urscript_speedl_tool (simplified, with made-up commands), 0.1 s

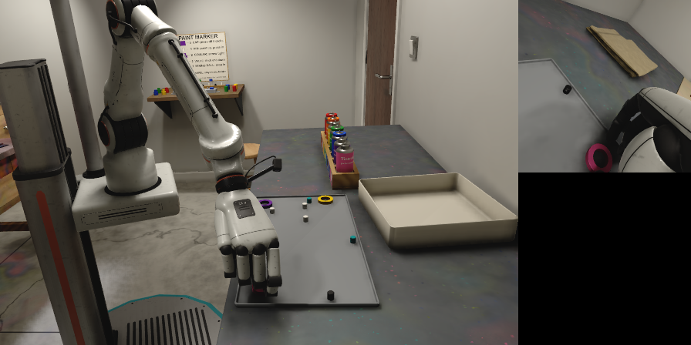R -25 503 685, 1 100 -3, 32 -3 -95, 29, tips 23 31 155, 23 101 156, 9 62 105, -14 57 94, -30 55 84. Base. Camera 517, -2 36 93, 100 6 0

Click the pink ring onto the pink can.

speedl(in_tool([0.001, 0.000, 0.036, 0.00, 0.00, 0.00]), a=5)
rq_move(201)
set_thumb([0.000, 0.000, 0.000])
set_index([0.000, 0.000, 0.000])
set_middle([0.000, 0.000, 0.000])
set_ring([0.000, 0.000, 0.000])
set_little([0.000, 0.000, 0.000])
set_base([0.000, 0.000, 0.00])
